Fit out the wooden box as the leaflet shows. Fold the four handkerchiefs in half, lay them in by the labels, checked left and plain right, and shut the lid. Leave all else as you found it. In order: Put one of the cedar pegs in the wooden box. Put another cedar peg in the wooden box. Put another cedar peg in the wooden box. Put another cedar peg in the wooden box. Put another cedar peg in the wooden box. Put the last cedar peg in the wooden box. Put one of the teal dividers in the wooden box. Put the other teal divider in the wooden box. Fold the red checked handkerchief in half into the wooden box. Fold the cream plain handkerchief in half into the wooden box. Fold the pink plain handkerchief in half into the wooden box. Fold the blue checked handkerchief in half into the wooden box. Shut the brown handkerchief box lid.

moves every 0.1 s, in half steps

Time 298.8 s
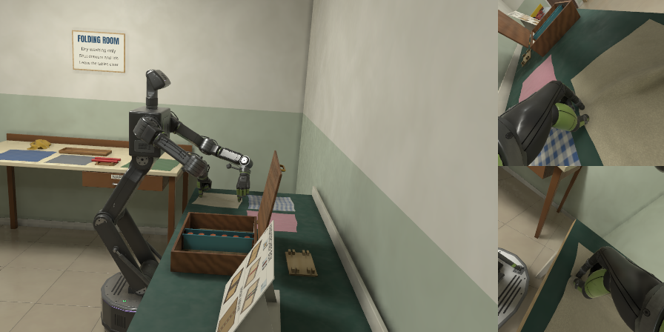C513 R440693862500600498511502599000t516539623i517553624m507544567r490542560l479541554e441625766 L498692853501600502511498599002t515464625i515438625m506456575r490460566l478461560e442630914

Ri502490496m500500497r500501497 L498508506t500494500
Rm500500497 Lt500494500
Rt500512496r500501498l500501498 Lt500493499i500499500
R498506498i501489496m500501498r500501498 L498506504t500493499i500502500
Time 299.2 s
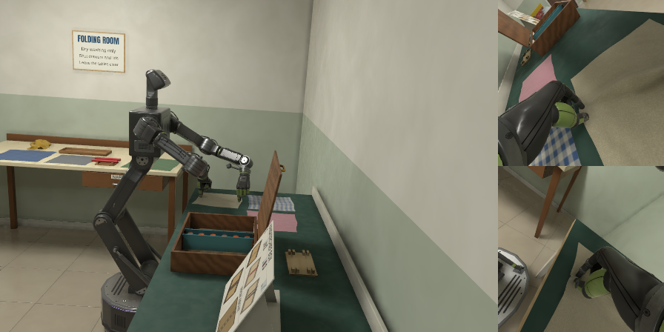C513 R440693862500600498511502599000t516539623i517553624m507544564r490543557l478541552e441625766 L498692853501600503511497599000t515461625i515437625m506456575r490460566l478461560e442629914

Lt501489496i501509498m500500498r500500498l501500499
Rt501513495 Lt501484493i502515495m500500497r500500497l501500497
Ri502488495 Lt502484493i503518494m500500497
R500504498 Lt501489495m500500497r500500497l501500497
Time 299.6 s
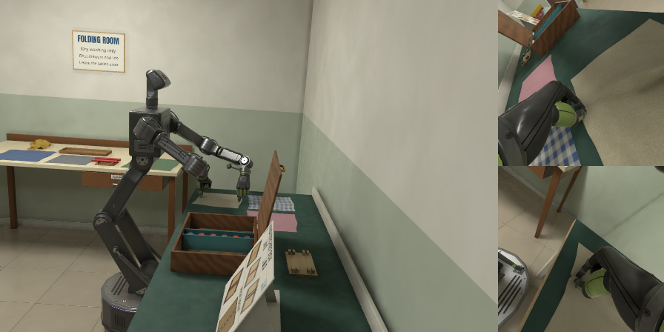C513 R440693862500600498511502599000t516539623i517553624m507545563r490543556l478542551e441625766 L498692853501600502511497599000t516451622i516441624m506456572r490460563l479461557e442630914

Li502514495m500500497r500500497l501500497
R498498502500500500500 L498498502500500500500m500500497
Lm500500497r500500497l500500498
Lm500500497l500500498
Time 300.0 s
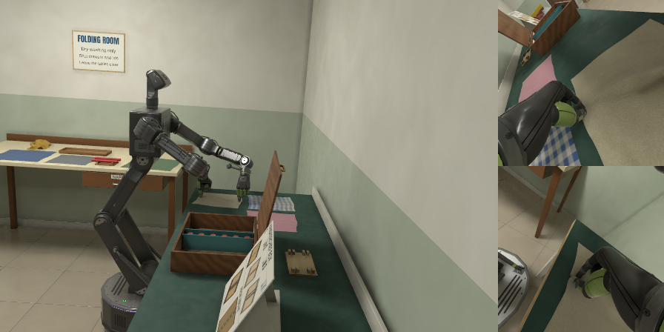C513 R440693862500600498511502599000t516539623i517553624m507545563r490543556l478542551e441625766 L498692853501600502511498599000t516451622i516442624m507456568r491460560l479461554e442630914

Lm500500497r499500497
Lm500500497r499499498l500499498
L498496500t499524502i499488501m500500503r499498506l499499505
L498492500t499527502i499483501r500500508l500500507
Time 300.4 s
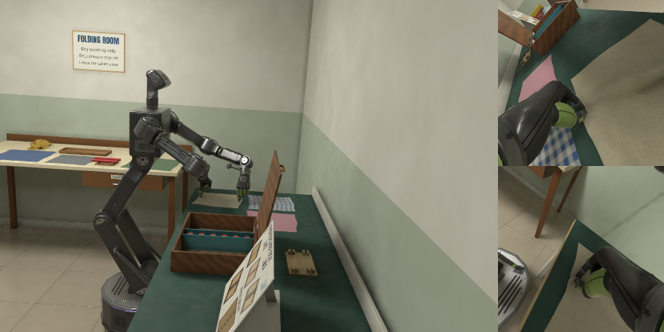C513 R440693862500600498511502599000t516539623i517553624m507545563r490543556l478542551e441625766 L498692853501600502511497599000t515461623i516439625m507456568r490459561l478460555e442630914

L498488500i499484501m500500504
Li500494500m500500502r500500502
L496494500m500500505r500500501
L496496500498500500500
